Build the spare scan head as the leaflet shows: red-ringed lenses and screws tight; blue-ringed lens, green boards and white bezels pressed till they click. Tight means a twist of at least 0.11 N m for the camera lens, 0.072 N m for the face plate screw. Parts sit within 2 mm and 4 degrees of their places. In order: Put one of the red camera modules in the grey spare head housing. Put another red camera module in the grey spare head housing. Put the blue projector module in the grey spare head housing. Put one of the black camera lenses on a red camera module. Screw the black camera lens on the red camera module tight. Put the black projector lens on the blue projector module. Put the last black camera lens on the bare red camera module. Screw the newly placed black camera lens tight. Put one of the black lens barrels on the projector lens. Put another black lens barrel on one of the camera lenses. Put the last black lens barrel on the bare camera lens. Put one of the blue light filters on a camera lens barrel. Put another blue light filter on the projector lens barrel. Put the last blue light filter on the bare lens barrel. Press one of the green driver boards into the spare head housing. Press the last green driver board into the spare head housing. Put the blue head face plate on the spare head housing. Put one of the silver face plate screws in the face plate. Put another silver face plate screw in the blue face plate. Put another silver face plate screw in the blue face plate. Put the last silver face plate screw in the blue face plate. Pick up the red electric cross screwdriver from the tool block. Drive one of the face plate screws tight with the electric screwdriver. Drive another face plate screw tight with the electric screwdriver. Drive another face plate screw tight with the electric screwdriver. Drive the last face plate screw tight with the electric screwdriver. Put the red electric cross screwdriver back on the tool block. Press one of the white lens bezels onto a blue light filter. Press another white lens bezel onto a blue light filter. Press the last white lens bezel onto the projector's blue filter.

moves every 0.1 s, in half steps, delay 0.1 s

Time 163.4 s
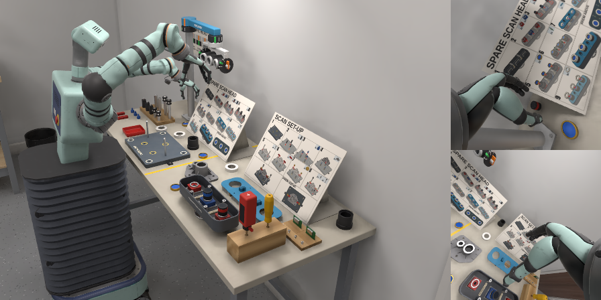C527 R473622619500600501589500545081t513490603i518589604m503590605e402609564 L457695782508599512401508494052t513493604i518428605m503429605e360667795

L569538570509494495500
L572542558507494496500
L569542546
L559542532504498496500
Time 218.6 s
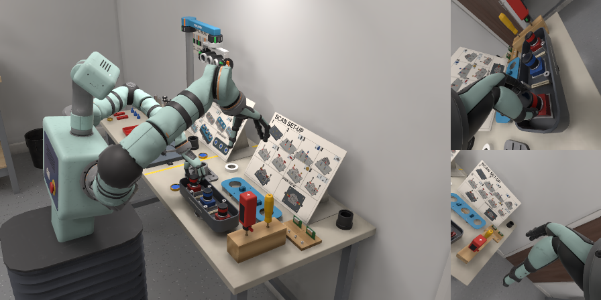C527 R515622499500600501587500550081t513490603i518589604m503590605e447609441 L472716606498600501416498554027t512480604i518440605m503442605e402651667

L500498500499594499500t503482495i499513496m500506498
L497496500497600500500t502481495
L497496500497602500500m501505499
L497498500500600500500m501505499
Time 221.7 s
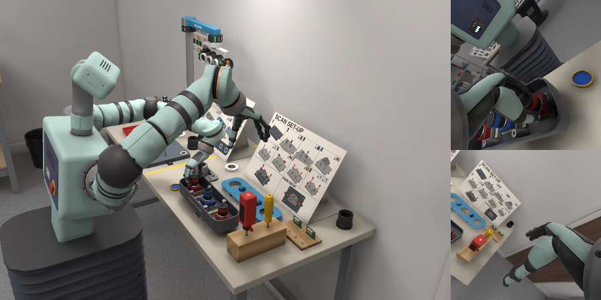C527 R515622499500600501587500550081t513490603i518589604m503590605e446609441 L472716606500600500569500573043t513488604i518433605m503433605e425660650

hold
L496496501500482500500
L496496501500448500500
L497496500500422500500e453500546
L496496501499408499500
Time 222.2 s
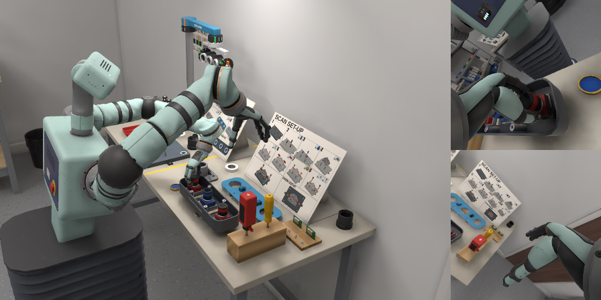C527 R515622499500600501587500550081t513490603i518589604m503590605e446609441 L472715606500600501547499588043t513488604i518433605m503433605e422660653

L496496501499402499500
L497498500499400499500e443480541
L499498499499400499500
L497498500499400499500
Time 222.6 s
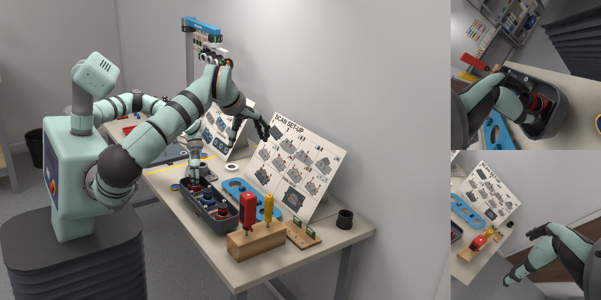C527 R515622499500600501587500550081t513490603i518589604m503590605e446609441 L472715606500600502474498597043t513488604i518433605m503433605e409657664

L497498500499402499500
L497496500499410499500
L496496498499412499500e494504503
L496496498500406500500
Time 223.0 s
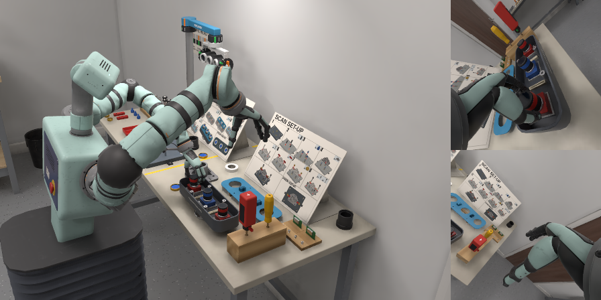C527 R515622499500600501587500550081t513490603i518589604m503590605e447609441 L472716606499600501417498555043t513488604i518433605m503433605e403647667

L499496501500402497500
L500496500500400497500
L500496500501402499500
L499496499503416497500
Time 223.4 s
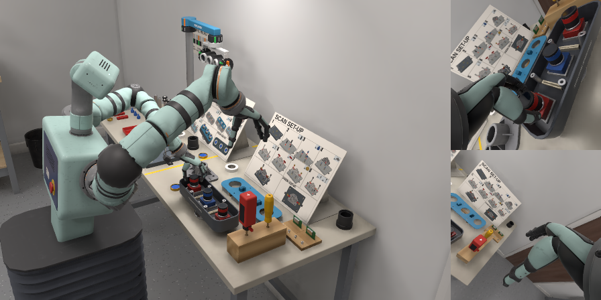C527 R515622499500600501587500550081t513490603i518589604m503590605e447609441 L472715606499600499401499483043t513488604i518433605m503433605e407651664

L497496500504436499500
L496498501503466500500
hold
L497498503501498501500
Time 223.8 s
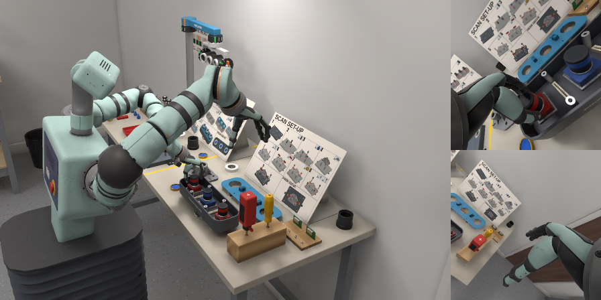C527 R516622499500600501587500550081t513490603i518589604m503590605e447609441 L472715606500600499415500447043t513488604i518433605m503433605e417650657

hold
hold
hold
Lt500498500i500501500m500501500
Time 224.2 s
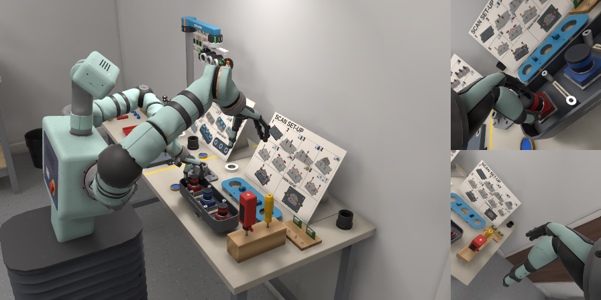C527 R515622499500600501587500550081t513490603i518589604m503590605e447609441 L472715606499600500415500447043t513488604i518433605m503433605e418650657

L497496500t500494500i500505500m500505500
hold
Lt500495500i500505500m500505500
Lt500496500i500505500m500505500
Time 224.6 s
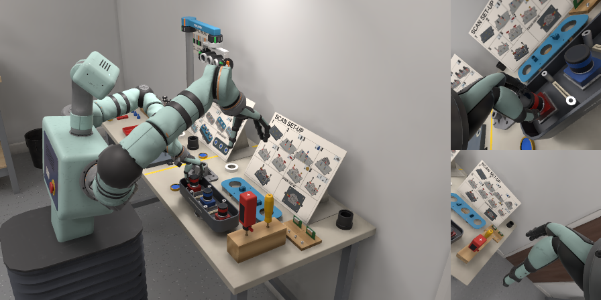C527 R515622499500600501587500550081t513490603i518589604m503590605e447609441 L472715606499600500415500447034t513484604i518437605m503437605e418650657

Lt500496500i500505500
Li500502500m501500500
Lt501489497i500506498m500501499
Lt501482495i499511497m500503499
Lt501481495i499512497m500504499
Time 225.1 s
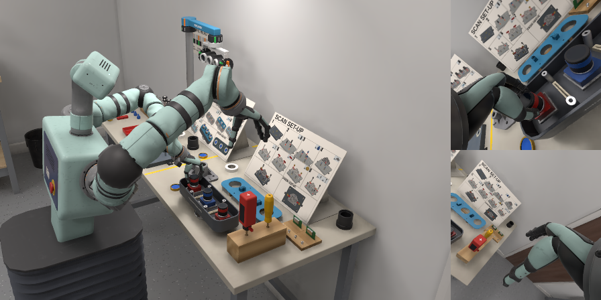C527 R515622499500600501587500550081t513490603i518589604m503590605e447609441 L472715606499600500415499447029t513482605i518440605m504440605e418650657

Lt501481495i499515497m500506499
hold
Li500515496
L497498500499524499500i500514496
L499498499499558499500t501483496i500512497
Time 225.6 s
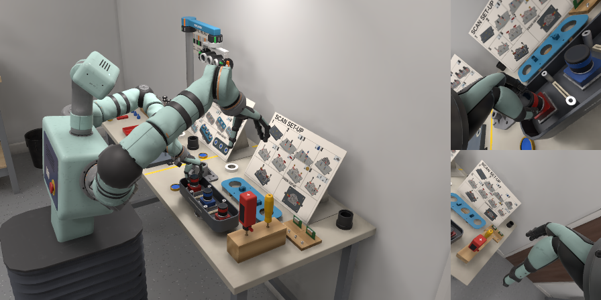C527 R515622499500600501587500550081t513490603i518589604m503590605e447609441 L472715606500600500414500449026t513480604i517440605m503442605e418650657

L499498499500582500500t502485496i500511497m500503499
L497500500500594500500t502486497i500510498
L497500500499600499500t502487497i500509498e448492532
L496500498497600500500
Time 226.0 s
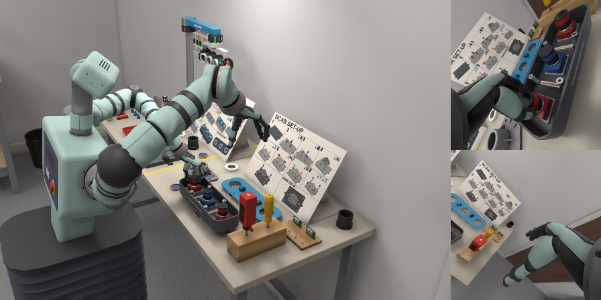C527 R515622499500600501587500550081t513490603i518589604m503590605e447609441 L472715606499600501401499510027t513481604i518441605m503442605e407653665

L497498500497596500500i499509498
L500498500497590500500m501503499e500502500
L500498500499588499500t502486497i499510498e506542497
L497498500497594500500t501485496i499511497
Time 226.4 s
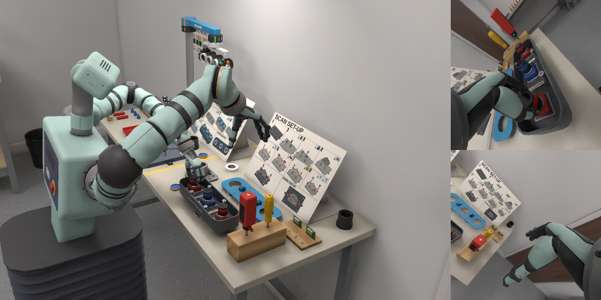C527 R515622499500600501587500550081t513490603i518589604m503590605e447609441 L472715606500600501432499574027t513481604i518440605m503442605e402650667

L497498500499600501500m501504499
L497498497499602501500
L497498497499600501500
L496498498499600501500t501484496i500512497
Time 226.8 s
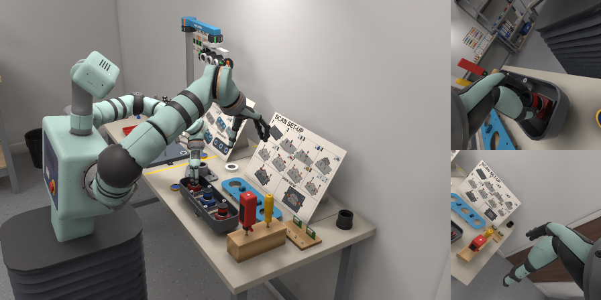C527 R515622499500600501587500550081t513490603i518589604m503590605e447609441 L472715606500600500501500600027t513480604i518440605m504442605e409660663

L497496500500594500500t501482495i500513496
L497496500500582500500m500505498
L497498500501560501500
L497498500503528500500i499513497
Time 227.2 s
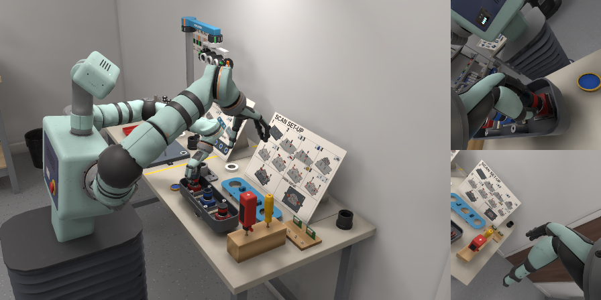C527 R515622499500600501587500550081t513490603i518589604m503590605e446609441 L472715606500600499563501578026t513480604i518441605m504442605e422662652

Lt501481495
hold
hold
Lt501489497i499508498m500503499
Lt500499500i500501500m500501500
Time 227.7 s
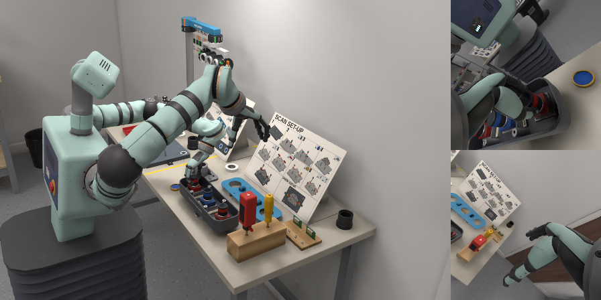C527 R515622499500600501587500550081t513490603i518589604m503590605e446609441 L472715606500600500568500573026t513480604i518440605m503442605e425661650

Lt500501500i500499500m500499500
Lt500502500i500499500m500498500
Lt500502500i500498500m500498500
Lt500502500i500498500m500497500
Lt500506500i500494500m500494500
hold
Lm500496500
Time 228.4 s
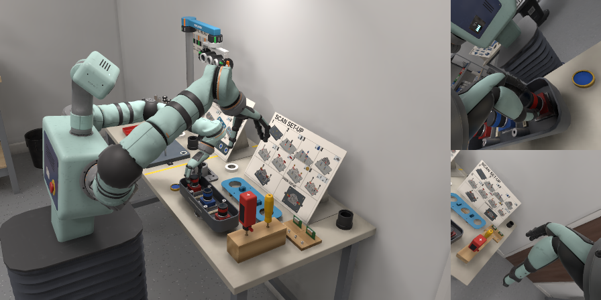C527 R515622499500600501587500550081t513490603i518589604m503590605e446609441 L472715606500600500568500573035t513484604i518436606m503437605e425662650

hold
hold
hold
L496496501500486500500
L496496501500454500500e475496529
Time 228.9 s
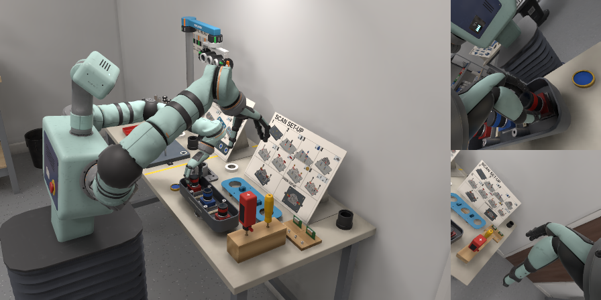C527 R515622499500600501587500550081t513490603i518589604m503590605e446609441 L472715606500600500568500573043t513488604i518433606m503433605e425662650

L496496501500426500500
L496496501500408500500
L496496501499402499500
L497496500499400499500
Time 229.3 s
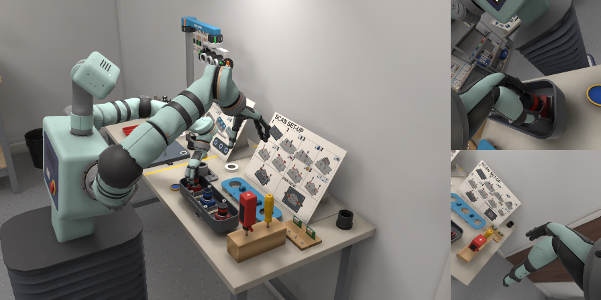C527 R515622499500600501587500550081t513490603i518589604m503590605e446609441 L472715606499600501523499597043t513489604i518433606m503433605e416661658

L497496500499400499500e445470537
L499496501499400499500
L499496501499402499500
L496496498499406499500
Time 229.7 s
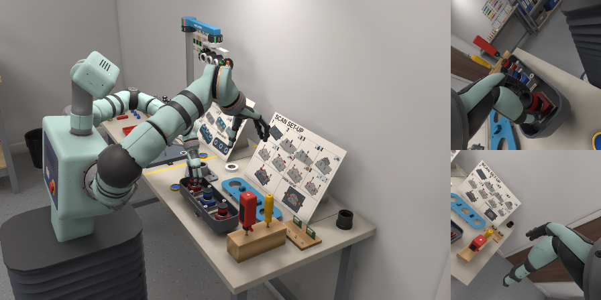C527 R515622499500600501587500550081t513490603i518589604m503590605e446609441 L472715606499600501449499586043t513489604i518433606m503433605e404654667

L497496497499408499500
L499496499499406499500
L500494500500400497500
L500494500500398497500
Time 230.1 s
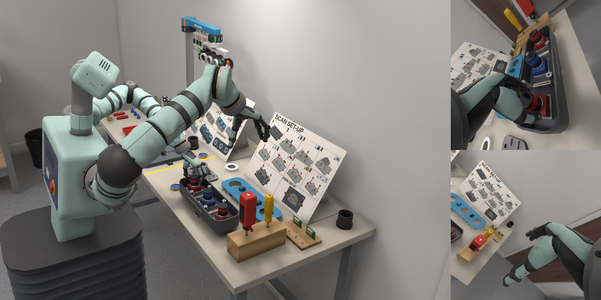C527 R515622499500600501587500550081t513490603i518589604m503590605e447609441 L471715606498600500405499531043t513489604i518433606m503433605e403650667

L500494500501404499500
L497496500504416499500
L497496500503434497500
L499496501501466499500
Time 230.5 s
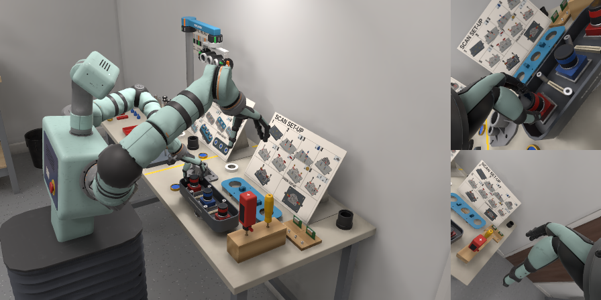C527 R515622499500600501587500550081t513490603i518589604m503590605e447609441 L472715606500600499408499461043t513489604i518433606m503433605e414651660

L497496500503490500500
hold
hold
Lt500495500i499504500m500503501
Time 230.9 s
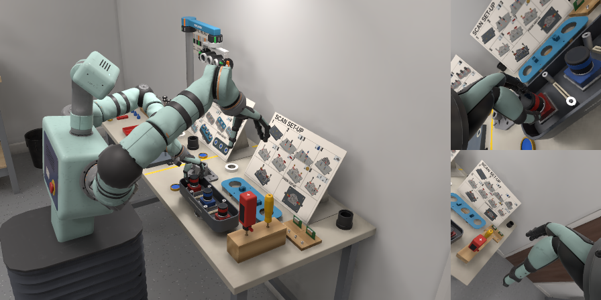C527 R515622499500600501587500550081t513490603i518589604m503590605e447609441 L472714606500600500415500447043t513489604i518433606m503433605e418649657

Lt500494500i499510500m500509501
Lt500494500i500511500m500510500
Lt500495500i500506500m500506500
Li500501500m500503500
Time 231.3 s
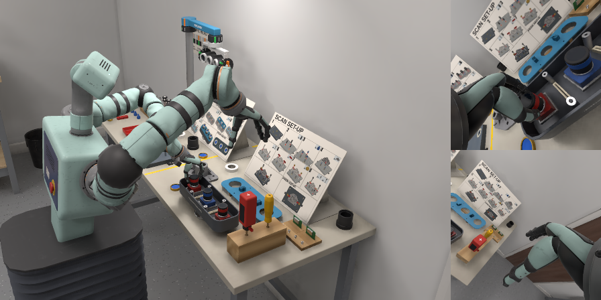C527 R515622499500600501587500550081t513490603i518589604m503590605e447609441 L472714606500600500415500447031t513484604i518440606m503440606e418649657

Lt500495499i500505498m500502499
L497498500t501488497i500511497m500504498
Lt501481495i499516496m500507497
Lt501480495i499514496
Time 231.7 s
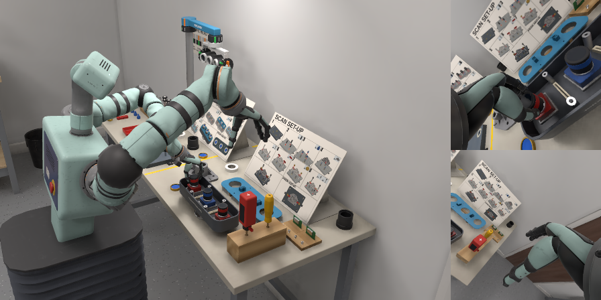C527 R515622499500600501587500550081t513490603i518589604m503590605e447609441 L472714606500600500415500447028t513482604i518441605m503443605e418649657

Li499515496m501507498
L497498500500510500500t502480495
L497498500499540501500
L497500500499570501500t502482495i500513496m500505498e447514543
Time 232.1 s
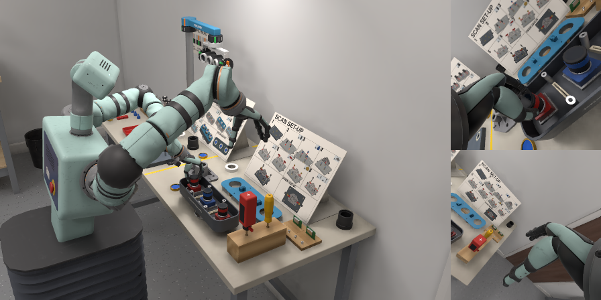C527 R515622499500600501587500550081t513490603i518589604m503590605e447609441 L472714606500600500411500453026t513482604i518442605m503443605e417650657

L497500500500590500500t502480495i500515496m500506498
L497500500500598500500
L496500498499600501500
L494500500499600501500
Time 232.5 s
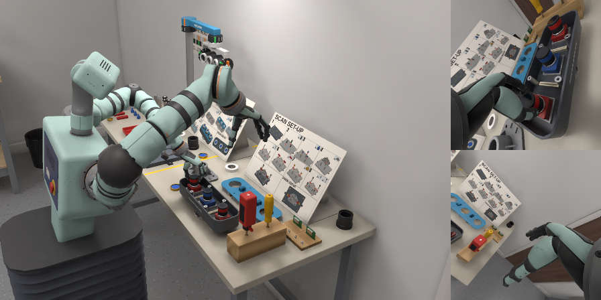C527 R515622499500600501587500550081t513490603i518589604m503590605e447609441 L472715606499600501402499520026t513481604i519442606m503443605e406651666

L496500501497596500500
L499500501497592500500
L499500501497594500500
L496500501497596500500
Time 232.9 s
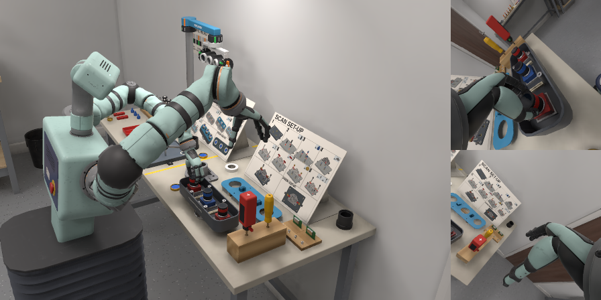C527 R515622499500600501587500550081t513490603i518589604m503590605e447609441 L472715606499600502440498580026t512481604i519442606m503443605e403650667

L496500501497588500500
L497500500497576500500
L496500501500564500500
L496502501500554500500
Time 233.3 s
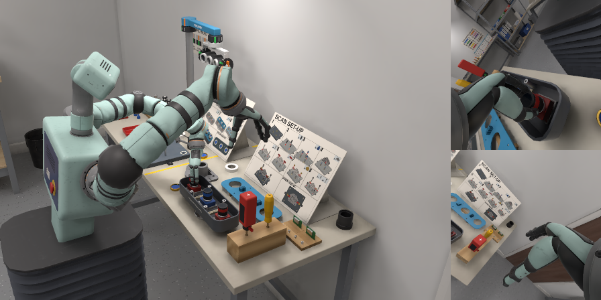C527 R515622499500600501587500550081t513490603i518589604m503590605e447609441 L472715606500600500499500600026t513481604i519442606m503443605e410659663

L496504501500552500500
L497504503500552500500e537502469
L497504503501550501500
L497506503503550500500
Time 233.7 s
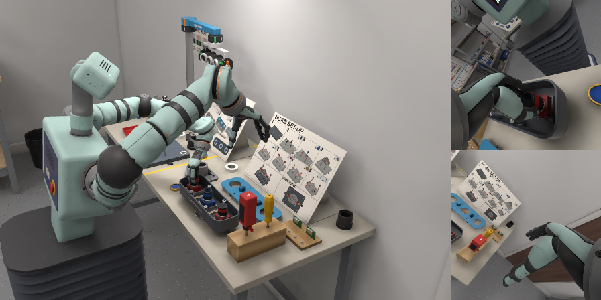C527 R515622499500600501587500550081t513490603i518589604m503590605e446609441 L472715606500600499537501593026t514481604i518442606m503444605e417660657

L496508504501552499500
L496508504500548500500
L497506503501530501500
hold
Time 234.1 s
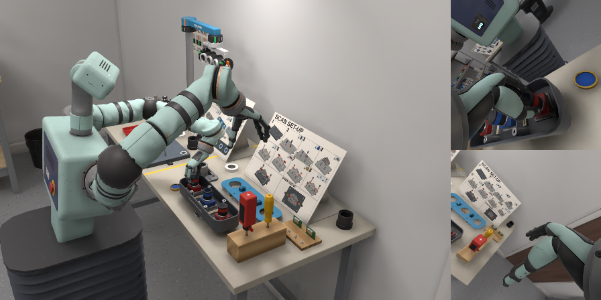C527 R515622499500600501587500550081t513490603i518589604m503590605e447609441 L472715606500600500566500575025t517481604i518442606m503444605e424660651

Lt496481494i499516495m501505499
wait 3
Lt495481494
L499498501500500500500
Lt494481494
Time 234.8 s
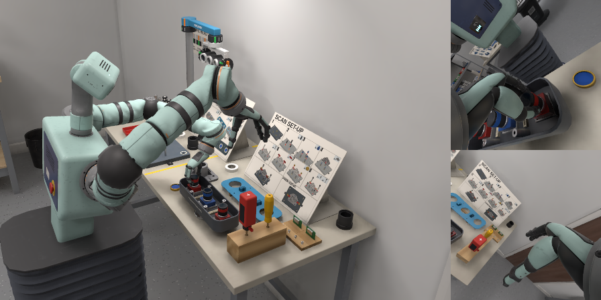C527 R515622499500600501587500550081t513490603i518589604m503590605e447609441 L472715606500600500568500574025t517481604i518442606m503444605e425660650

hold
hold
L497498500500500500500
Lt493481495
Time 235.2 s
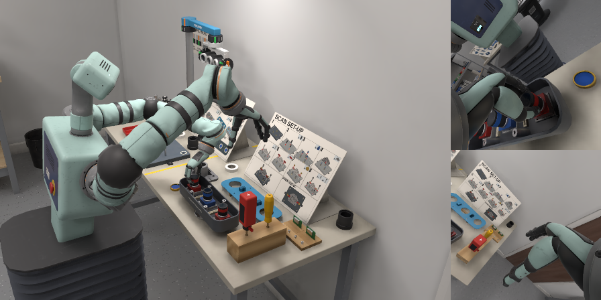C527 R515622499500600501587500550081t513490603i518589604m503590605e447609441 L472715606500600500567500574025t516481604i518442606m503444605e425660650

hold
hold
Lt495482495i499515495
L499500501t497491498i499507498m501503499
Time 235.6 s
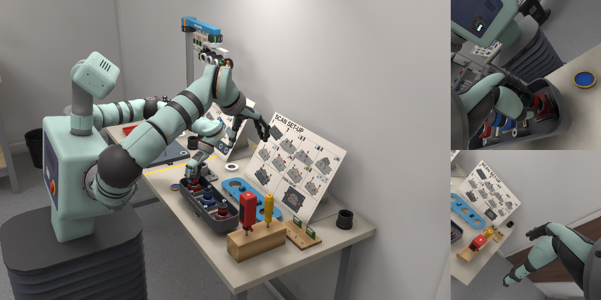C527 R515622499500600501587500550081t513490603i518589604m503590605e447609441 L472715606499600500567500574026t515481604i518442606m503444605e425660650

L498504504500504500500t501500500i500499500m500499500
Lt500501500
Lt500502500i500499500m500499500
L497502503t500502500i500499500m500498500
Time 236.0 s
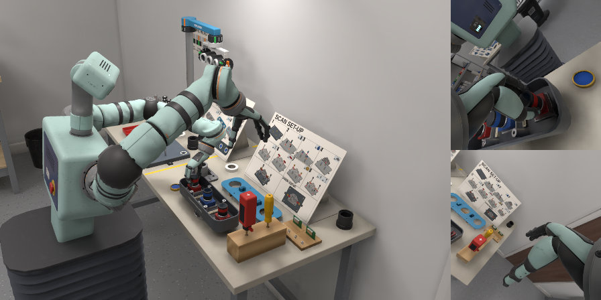C527 R515622499500600501587500550081t513490603i518589604m503590605e447609441 L472716606499600500568500573029t516483604i518440606m503442605e425660650

Lt500504500i500497500m500497500
Lt498507500i500492499m500491499
Lt498505500m501490499
Lt497503500i500496500m501494500
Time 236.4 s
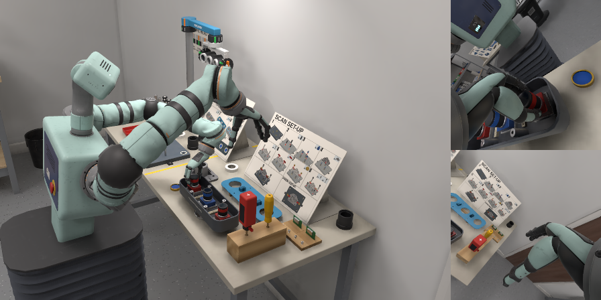C527 R515622499500600501587500550081t513490603i518589604m503590605e446609441 L472716606499600500568500573040t515487604i518435605m503436605e425661650

Lt498500500m500499500
L497496500500494497500i499501500
L497496500500486497500m500501500
L496498501500486500500
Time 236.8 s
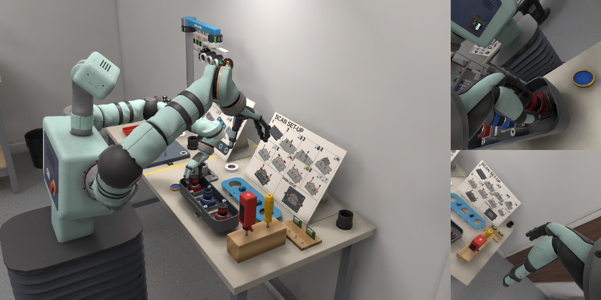C527 R515622499500600501587500550081t513490603i518589604m503590605e446609441 L472716606500600500566499576043t513489604i518433605m503432605e425660650

hold
hold
L499494501t500501500i500499500m500499500
L499474501t500502500i500498500m500498500
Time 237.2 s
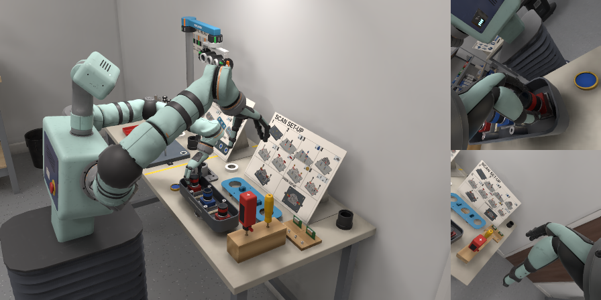C527 R515622499500600501587500550081t513490603i518589604m503590605e446609441 L472716606500600500562500578043t513488604i517433605m504433605e424661651

L497454503499496499500
L495444510499478499500
L495442524500460500500
L494452546499448501500
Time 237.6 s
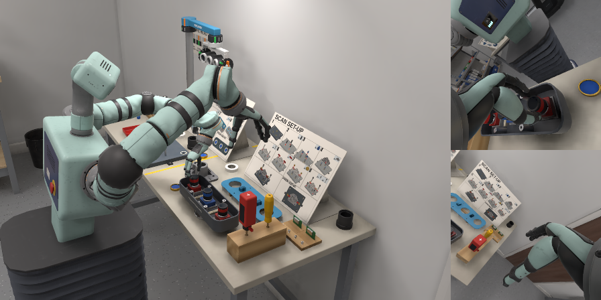C527 R515622499500600501587500550081t513490603i518589604m503590605e446609441 L472707608501600500552499585046t513490604i517431605m503431605e421656654

L493468569499444501500
L493484587500444500500e436484545
L491494597500444500500
L491498600500448500500
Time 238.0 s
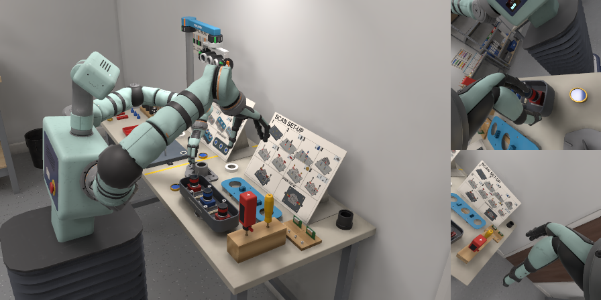C527 R515622499500600501587500550081t513490603i518589604m503590605e447609441 L471701624500600500512500599046t513490604i517431605m503431605e408651664

L490502601500450500500
L490504601500448500500
L491504600500446500500
L490502599501446499500e454492515
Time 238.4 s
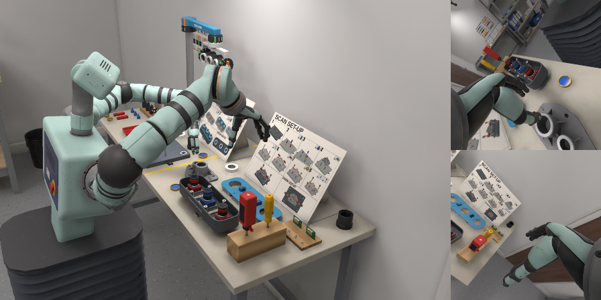C527 R515622499500600501587500550081t513490603i518589604m503590605e447609441 L469702647500600500471500596046t513490604i517431605m503431605e394651671

L490502599501444499500e457490512
L493500599500444500500e464496508
L493500599501444499500e467496506
L491498600501444499500e474494505
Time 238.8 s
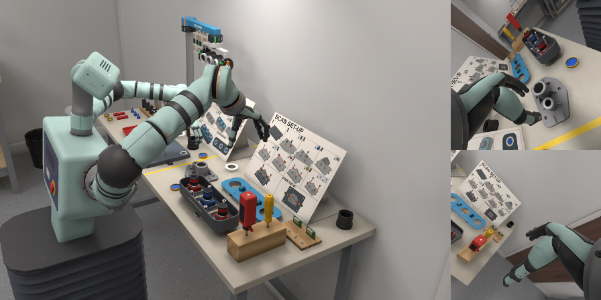C527 R515622499500600501587500550081t513490603i518589604m503590605e447609441 L467703669500600500434500575046t513490604i517431605m503431605e384649673

L490496599501446499500
L491496597503448500500
L493496599501450501500
L493500599500448500500
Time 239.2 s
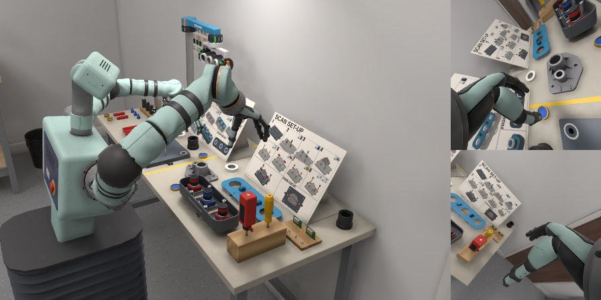C527 R515622499500600501587500550081t513490603i518589604m503590605e447609441 L465703692500600500409500542046t513490604i517431605m503431605e379648674

L493506596501446499500
L493516585503444500500
L494524571503444500500e511502498
L496532549503448500500e507498496
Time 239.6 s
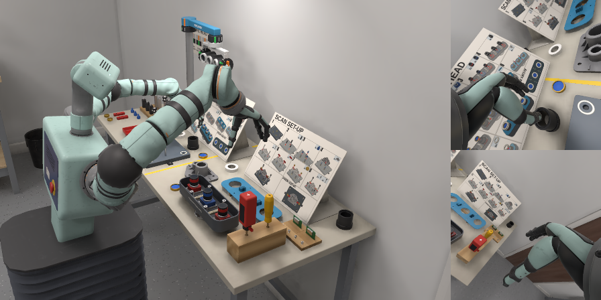C527 R515622500500600501587500550081t513490603i518589604m503590605e447609441 L463706712500600499400500500046t513490604i517431605m503431605e381650674

L497536527503456500500
L500536508503474500500
L501532499501490499500
L500518497
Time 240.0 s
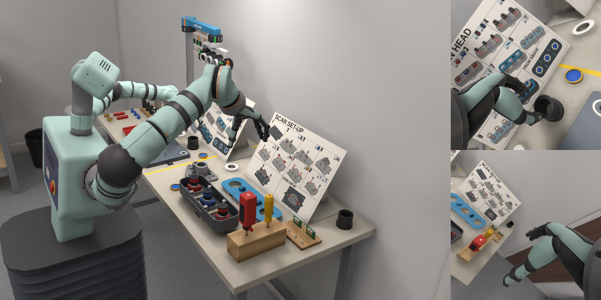C527 R515622499500600501587500550081t513490603i518589604m503590605e447609441 L463714718500600500404500474046t513490604i517431605m503431605e382651674

hold
hold
hold
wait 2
L500496494
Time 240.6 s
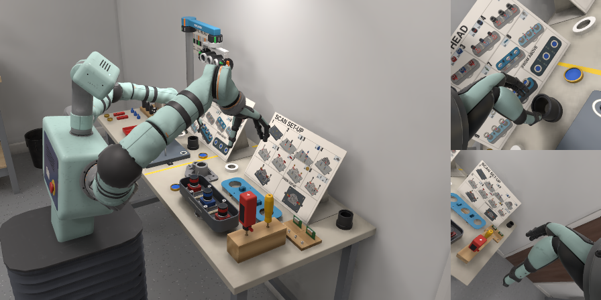C527 R515622499500600501587500550081t513490603i518589604m503590605e447609441 L463716718500600500404500473046t513490604i517431605m503431605e382652674

hold
hold
hold
Lt500505500i500495500m500495500
Lt500511500i500489500m500489500
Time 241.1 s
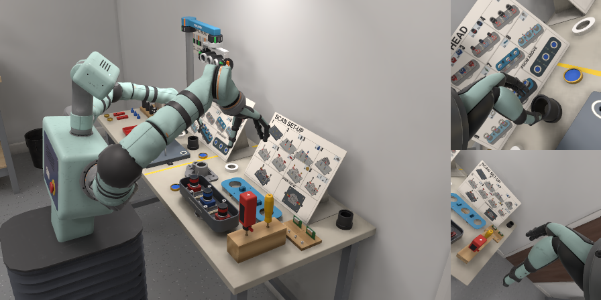C527 R515622499500600501587500550081t513490603i518589604m503590605e447609441 L463715718500600500404500473047t513490604i517431605m503431605e382652674

Lt500511500i500489500
hold
hold
hold
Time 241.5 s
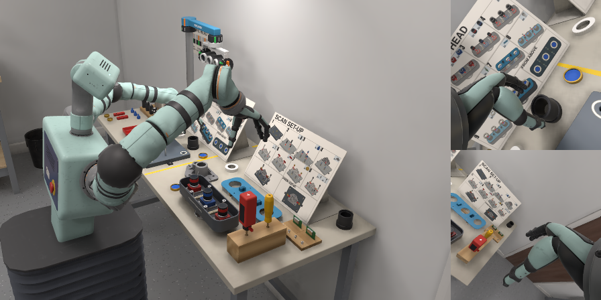C527 R515622499500600501587500550081t513490603i518589604m503590605e447609441 L463716718500600500404500473069t513502604i517420605m503420605e382652674

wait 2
L499506499
L497522497500502500500
L497536497
L497540497
